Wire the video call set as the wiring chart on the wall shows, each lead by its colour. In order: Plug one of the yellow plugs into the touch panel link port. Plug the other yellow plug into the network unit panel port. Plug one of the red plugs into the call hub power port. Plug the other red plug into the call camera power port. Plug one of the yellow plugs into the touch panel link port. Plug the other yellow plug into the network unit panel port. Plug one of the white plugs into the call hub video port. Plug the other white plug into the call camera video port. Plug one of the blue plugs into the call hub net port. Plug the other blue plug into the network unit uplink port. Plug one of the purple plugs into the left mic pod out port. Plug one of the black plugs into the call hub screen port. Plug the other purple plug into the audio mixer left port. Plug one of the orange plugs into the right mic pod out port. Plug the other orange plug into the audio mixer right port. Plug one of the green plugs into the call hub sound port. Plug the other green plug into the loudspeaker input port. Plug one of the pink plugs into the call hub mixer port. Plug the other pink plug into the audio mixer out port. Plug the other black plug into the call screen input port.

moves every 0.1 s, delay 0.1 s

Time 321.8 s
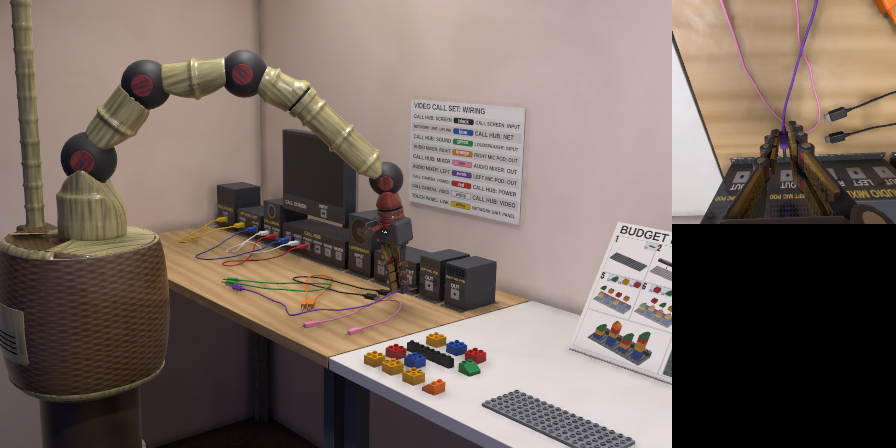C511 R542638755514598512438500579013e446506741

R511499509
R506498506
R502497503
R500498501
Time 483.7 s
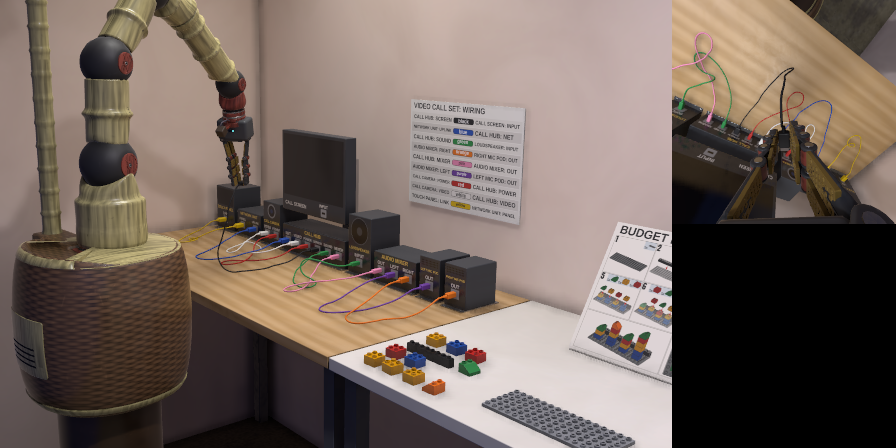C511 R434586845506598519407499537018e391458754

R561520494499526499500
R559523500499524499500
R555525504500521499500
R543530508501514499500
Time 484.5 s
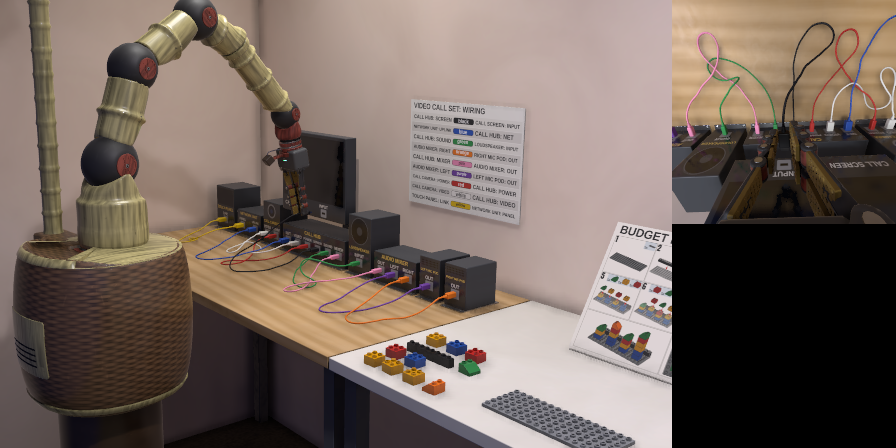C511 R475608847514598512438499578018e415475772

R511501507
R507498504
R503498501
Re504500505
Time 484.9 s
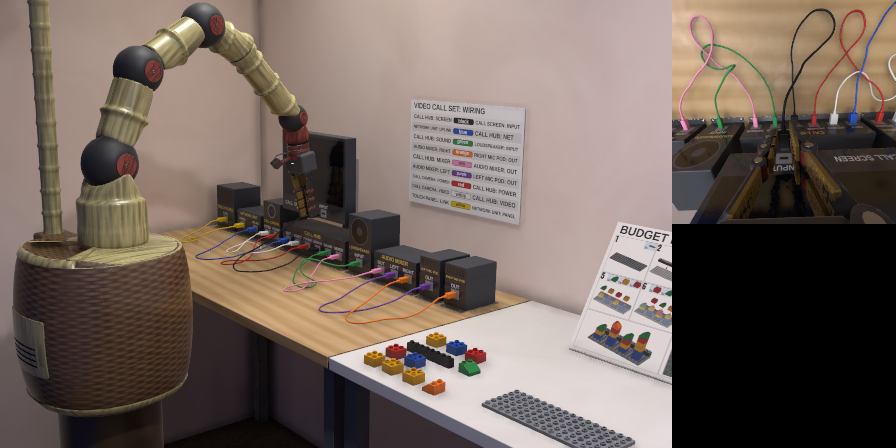C511 R479610851514598511438500578018e418479775

hold
hold
hold
hold
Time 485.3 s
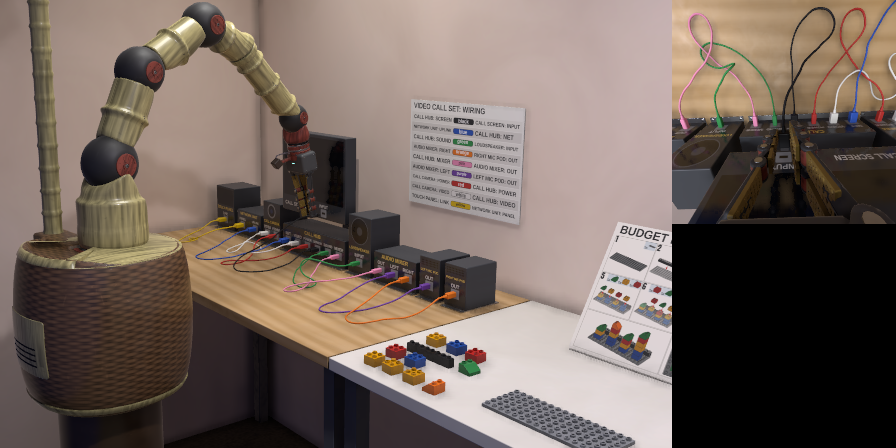C511 R480610851515598512438500578018e418478776

hold
R506498501502500499500
R511499504503499497500
R511499504
R508498504501500499500
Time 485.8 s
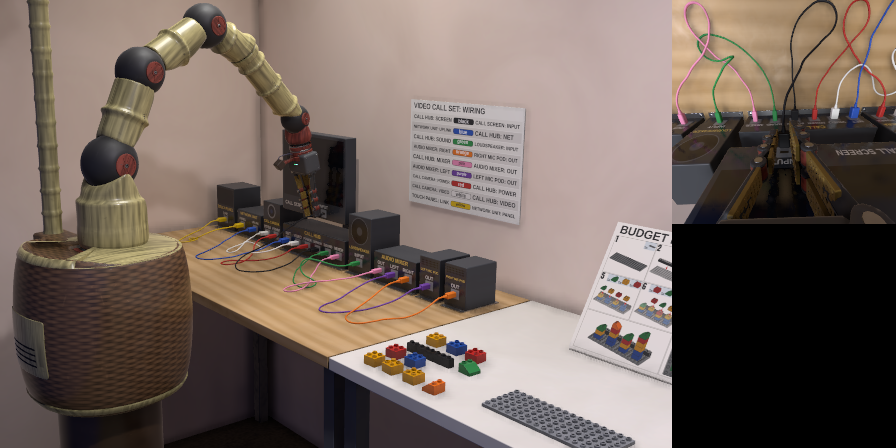C511 R483610852517598514437500578018e419479776

R505499503
hold
hold
R507499504
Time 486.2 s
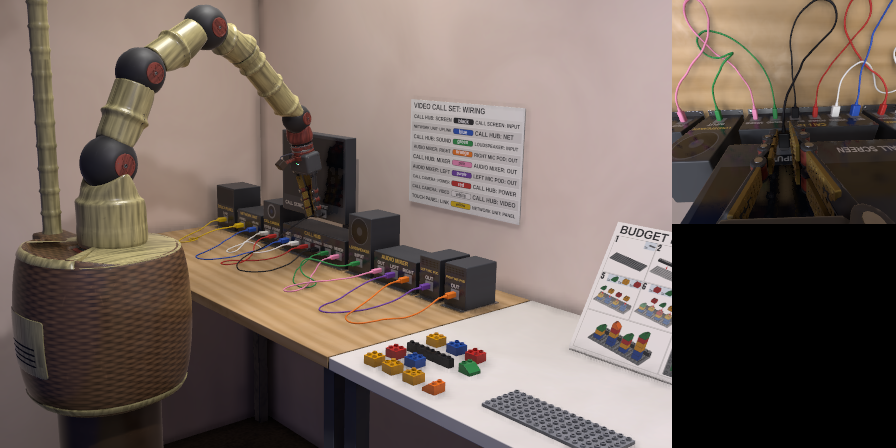C511 R483610853517598514437500578018e420480777

R510499506
hold
hold
R503498500
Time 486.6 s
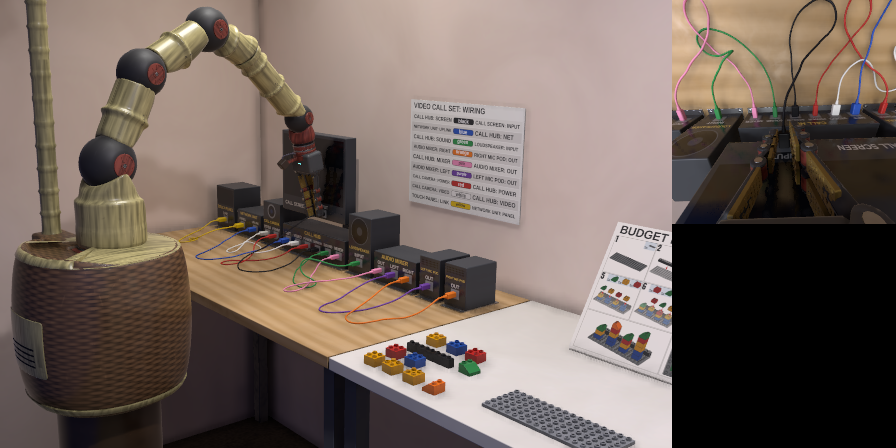C511 R484610854516598513437500578018e421481778

R499498498
hold
R499498497
hold
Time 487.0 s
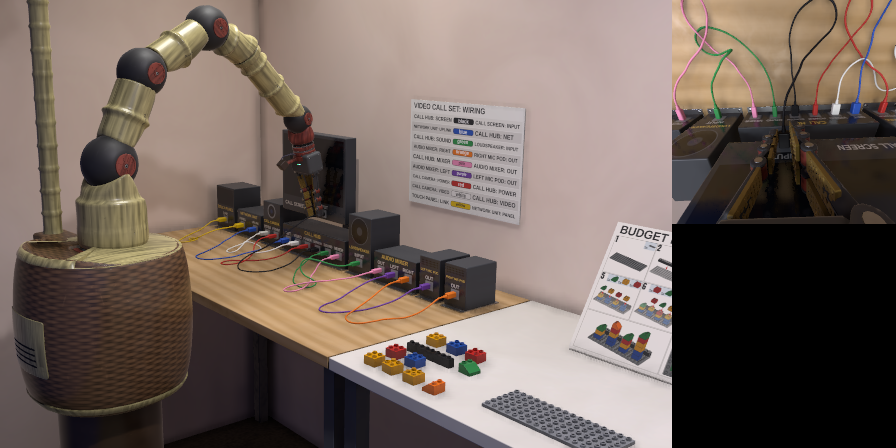C511 R484610854517597514437499578018e420480777

hold
hold
hold
R499497498498500502500
R499496498497500504500
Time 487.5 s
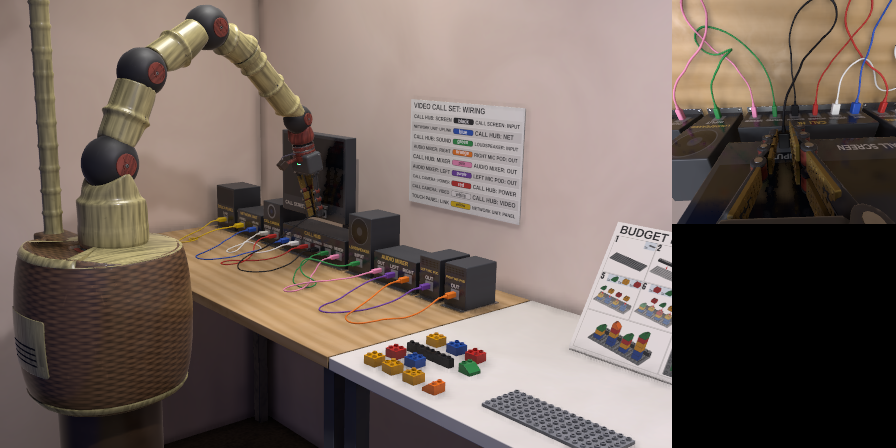C511 R484610854517597515437499578018e420480776

R499497498498500503500
hold
hold
R501498499
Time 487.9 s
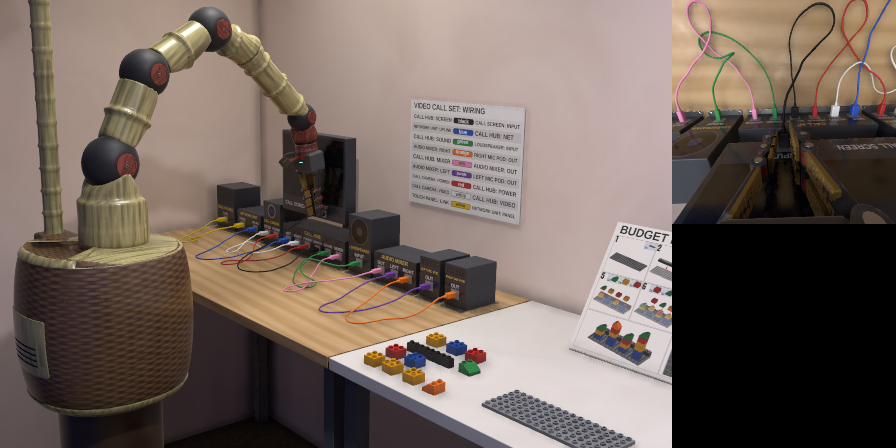C511 R484610854513598512437499578018e421481777

R503498501
R506498502
R507498504
R507498504
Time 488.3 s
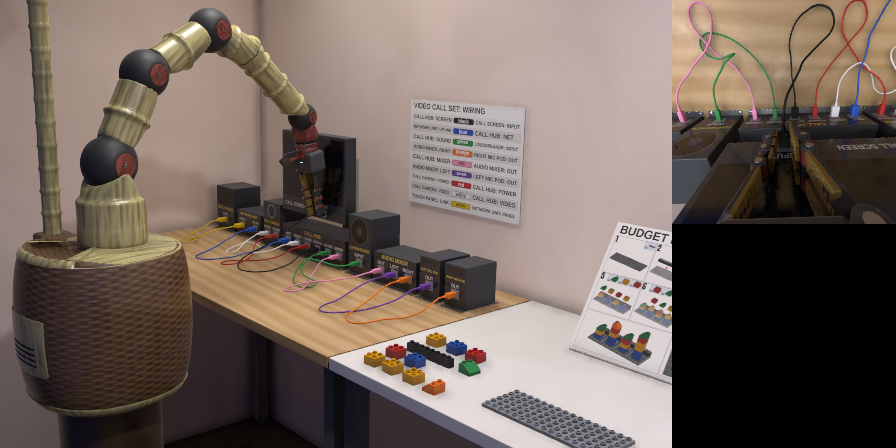C511 R485610854513599511437499578018e422482778

R506498503
R503498501
R499498498
R498498497
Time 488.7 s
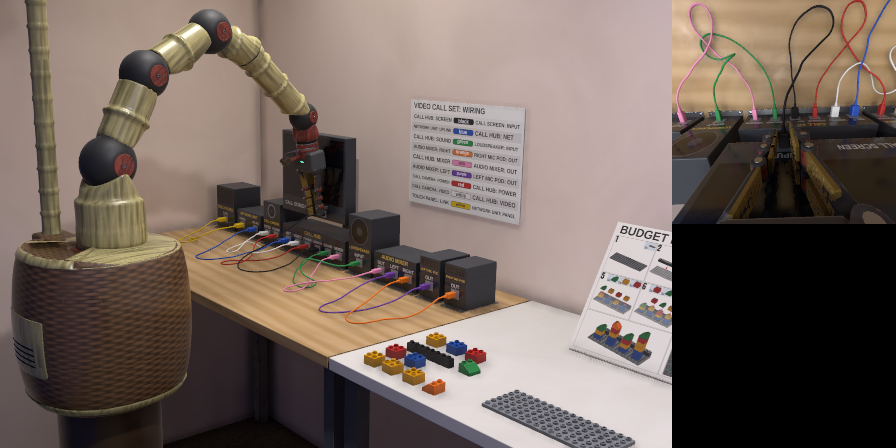C511 R485609854512599511437499578018e422483779

hold
hold
R500498498
R500498498500500500514
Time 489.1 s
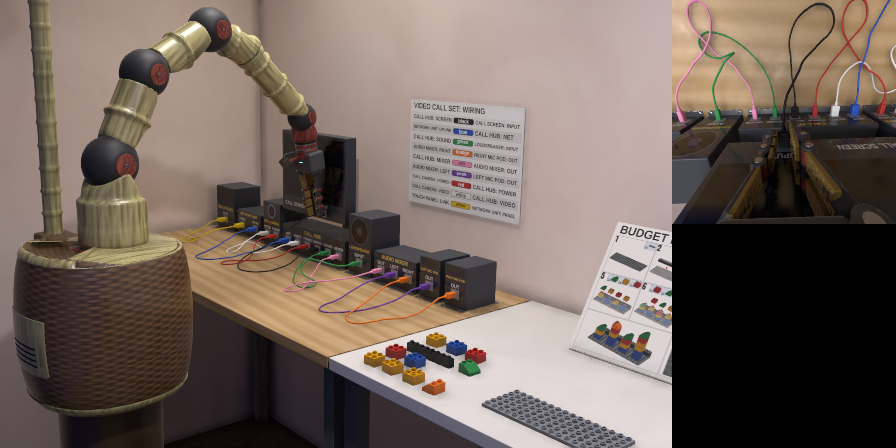C511 R484610854513598512437499578018e421481778

hold
hold
hold
R500498499
hold
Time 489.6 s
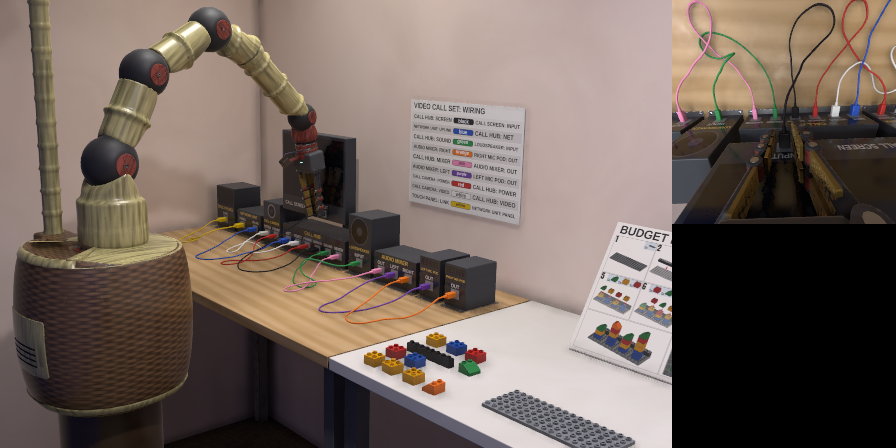C511 R484610854513598512437499578029e421481778

R500496499
R497486496
R492475492500500500503
R484469487
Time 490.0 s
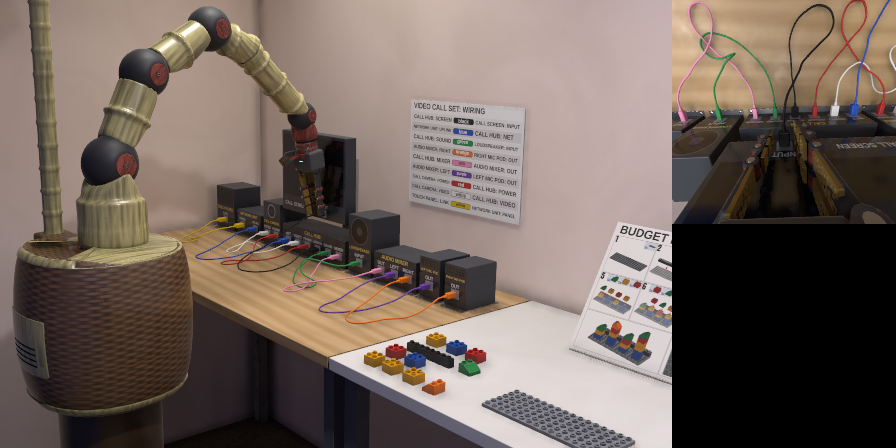C511 R484608854513598512437499578032e420480777

R477469482500500500510
R470475476
R465480472500500501510
R466483473
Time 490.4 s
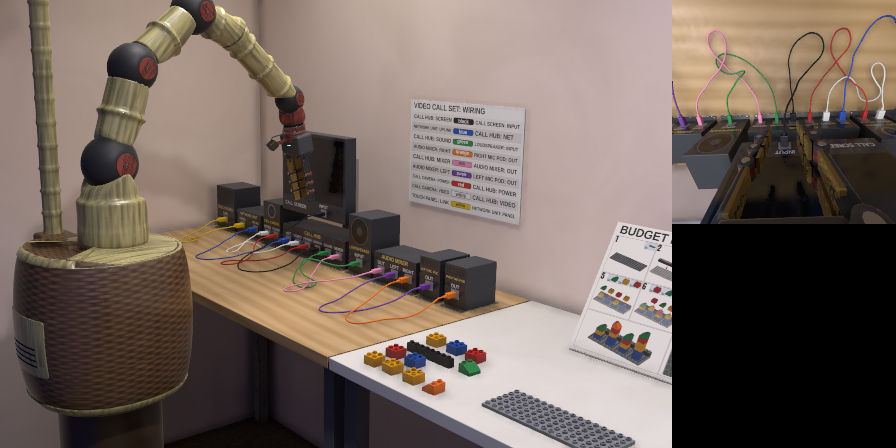C511 R475596846514598512437499578042e412470768

R470485476499500501505
R478489481
R485492487
R492496494
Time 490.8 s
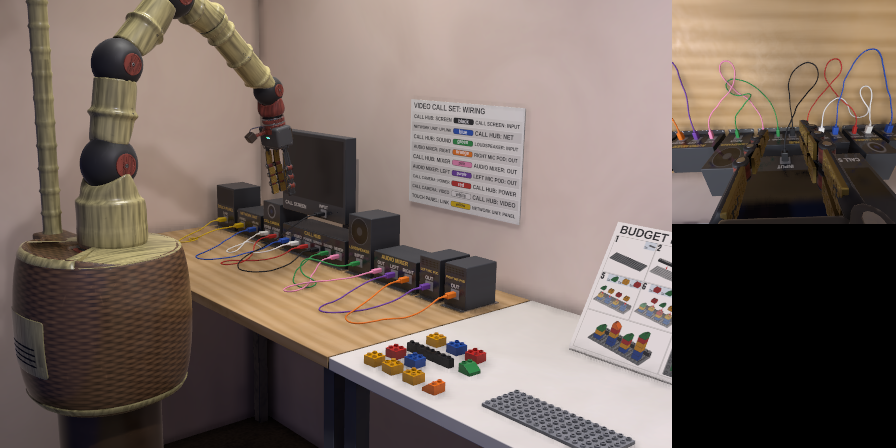C511 R462590836514598512437499578050e402462758

hold
R500499499500500500500
R500498498
hold
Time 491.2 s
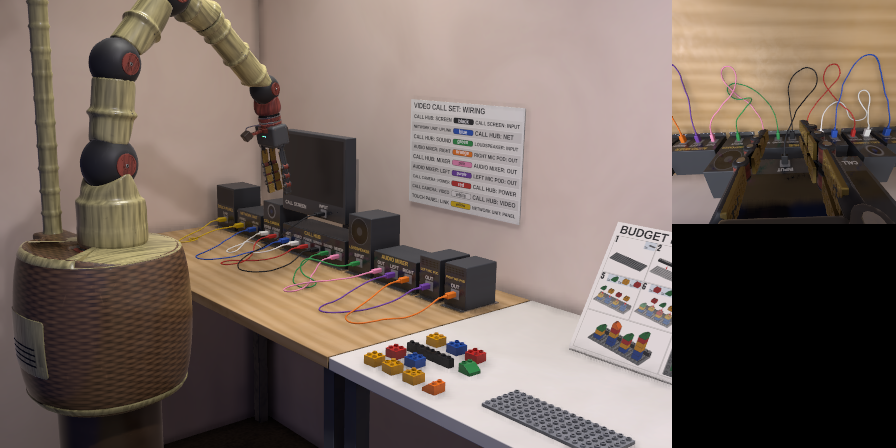C511 R460589835513598511437499578050e401461756

hold
hold
hold
hold
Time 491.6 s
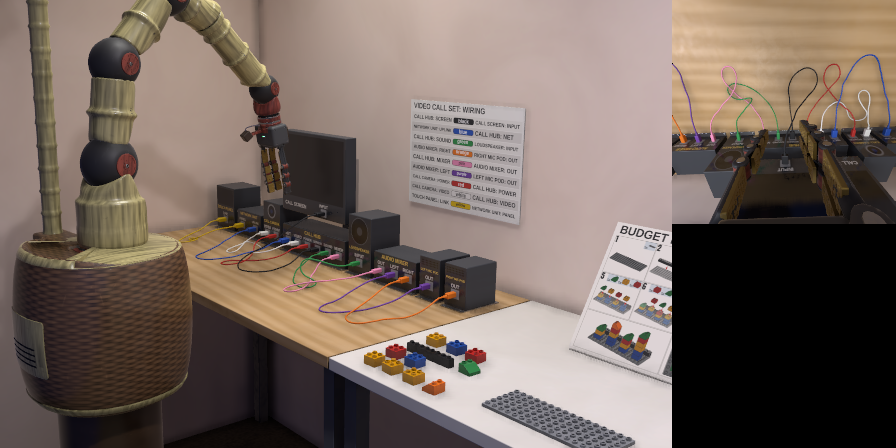C511 R460589834513598512437499578050e401461756

hold
hold
hold
hold
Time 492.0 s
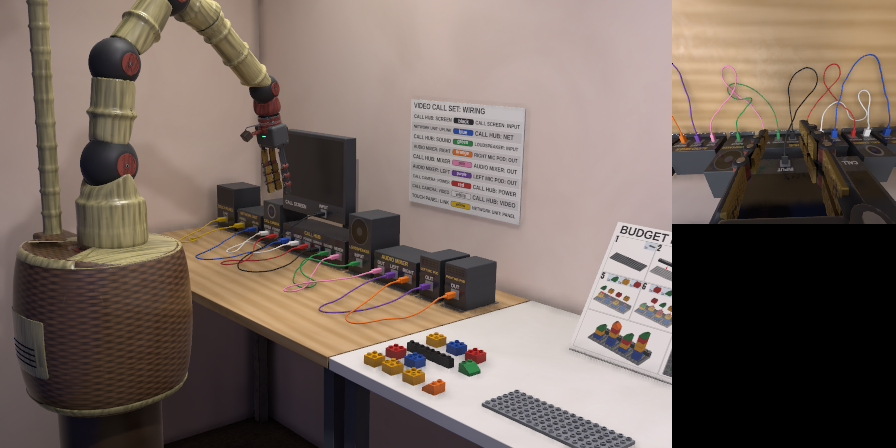C511 R460589834513598511437499578050e401461756

hold
hold
hold
hold
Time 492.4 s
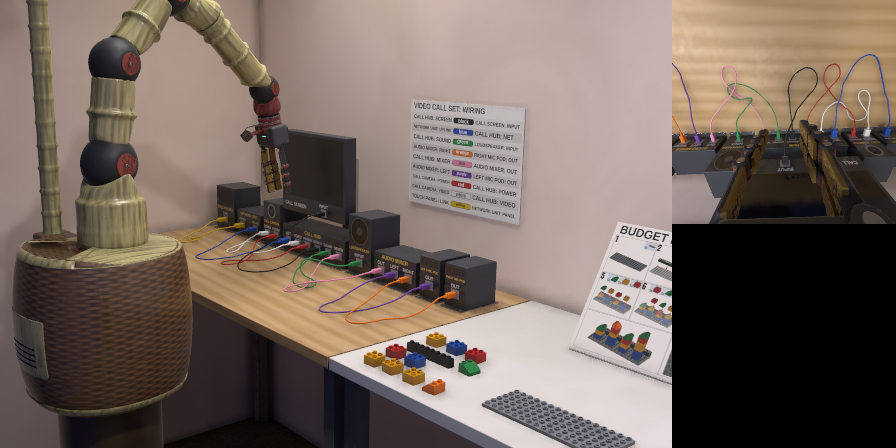C511 R460589834513598512437499578050e401461756

done
